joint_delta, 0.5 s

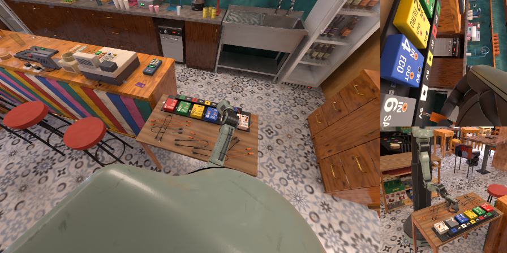R joints -15 13 103 14 -56 -74, 713 189 136, 74 -20 -65, 32 95 7, 0, tips 22 42 129, 25 66 131, 8 54 76, -14 51 67. Torso joints 669. Base. Head 38 57. Camera 86 43 817, 44 34 -83, 61 -79 0

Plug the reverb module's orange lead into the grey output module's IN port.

R481476437548710319501t501508497i501493496m500500500r500500500 B500500500 E499500
